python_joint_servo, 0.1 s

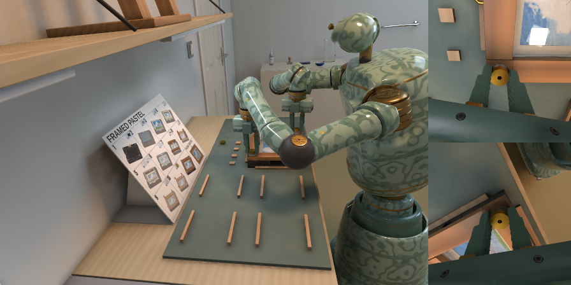R joints 97 13 -70 125 -141 139 164, 356 -18 70, 1 2 -100, -96 28 0, 24. L joints 93 37 -62 105 146 -148 -156, 516 182 72, -1 0 -100, -98 20 1, 22. Torso joints 192. Base. Camera 414 1149 531, 22 -89 -40, -98 -19 -10
right.servo_j([1.694, 0.230, -1.229, 2.181, -2.455, 2.421, 2.860])
right.gripper.move(0.024)
left.servo_j([1.616, 0.647, -1.074, 1.837, 2.544, -2.589, -2.730])
left.gripper.move(0.022)
torso.move(0.192)
base.move(0.000, 0.000, 0.000)

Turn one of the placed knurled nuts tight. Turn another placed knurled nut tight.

right.servo_j([1.725, 0.236, -1.253, 2.180, -2.409, 2.367, 2.697])
right.gripper.move(0.039)
left.servo_j([1.644, 0.662, -1.117, 1.840, 2.513, -2.511, -2.577])
left.gripper.move(0.033)
